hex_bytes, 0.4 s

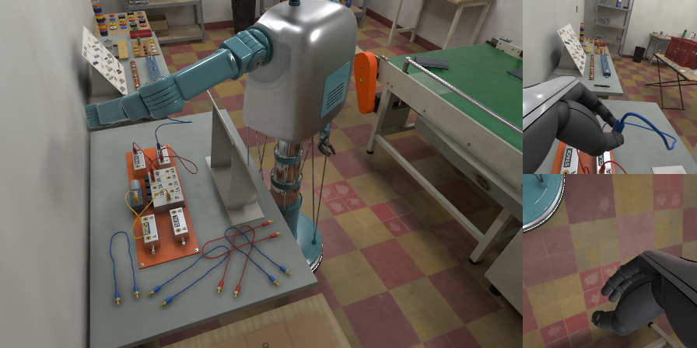R 402 1191 1510, 67 70 -24, -51 67 53, 25, tips 15 27 124, 21 67 125, 4 67 126. L -403 689 1074, 65 64 42, 54 0 -84, 2, tips 13 -35 124, 16 -59 125, 7 -45 64. Base. Camera 1795, 1 67 75, 100 -2 0

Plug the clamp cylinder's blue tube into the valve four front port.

800800800800800800BC7800800800800800800800800800800800800800800800FF580E8047FE80080080080080080070E8A6831
